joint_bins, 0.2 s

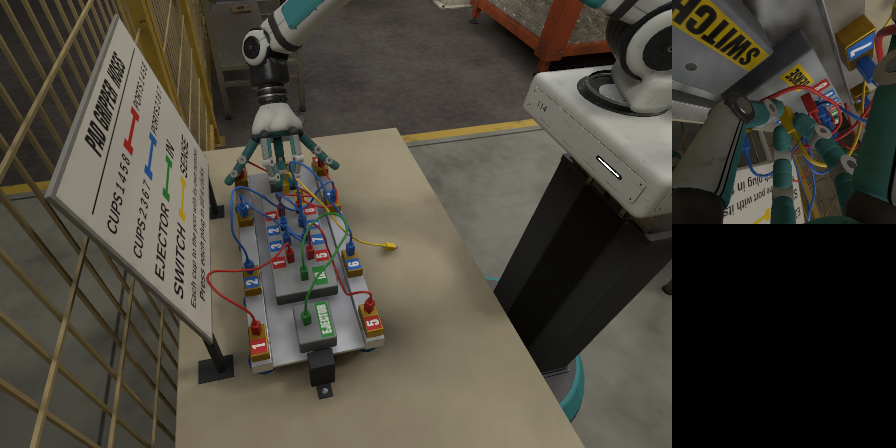R joints 25 59 74 37 70 -135, 650 -118 131, 0 61 -79, 0 79 61, 15, tips 0 -14 146, 114 -37 128, 11 12 147, -11 12 147, -111 -36 131. Torso joints 806. Base. Camera 695 518 668, -16 -67 -73, -97 22 1

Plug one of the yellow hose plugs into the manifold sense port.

128 128 128 128 128 128 34 128 128 128 128 128 127 127 128 128 128 128 128 128 128 128 128 128 128 128
